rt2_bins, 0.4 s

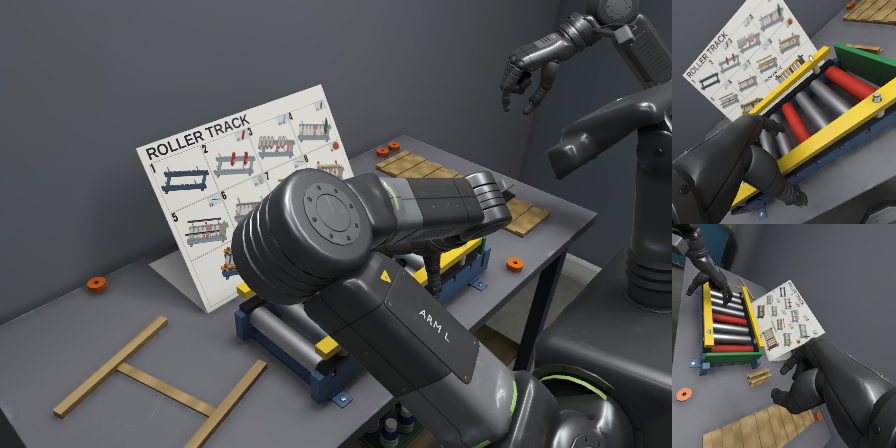R 447 -349 282, 11 14 -98, 64 75 17, 13, tips 15 27 125, 15 66 125, 7 43 74, -10 40 66, -21 39 59. L 394 25 115, 0 0 -100, -100 4 0, 96, tips 15 10 124, 23 -102 126, 6 -105 125, -10 -40 66, -21 -39 59. Base. Camera 1 607 693, 57 -60 -56, -72 -70 2

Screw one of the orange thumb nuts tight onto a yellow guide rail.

0 128 128 128 128 128 128 221 128 128 128 128 128 128 128 128 128 128 128 128 128 128 128 172 169 157 128 128 128 105 128 115 128 129 142 128 128 141 128 128 128 128 128 128 128 128 128 128
